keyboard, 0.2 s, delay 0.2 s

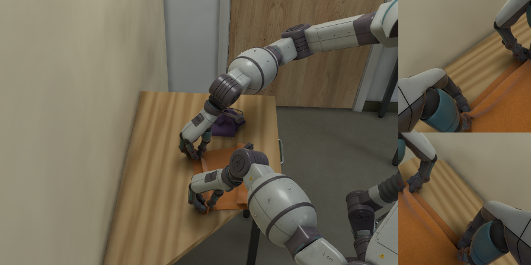R -10 1207 1106, 1 100 0, -90 1 -43, 0, tips 21 46 154, 29 65 155, 6 65 155. L 21 1208 899, 0 100 0, 99 0 -10, 0, tips 21 -47 153, 29 -69 154, 6 -66 155. Base. Camera 2010, 0 71 71, 100 0 0

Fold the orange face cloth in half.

R> d2 r1
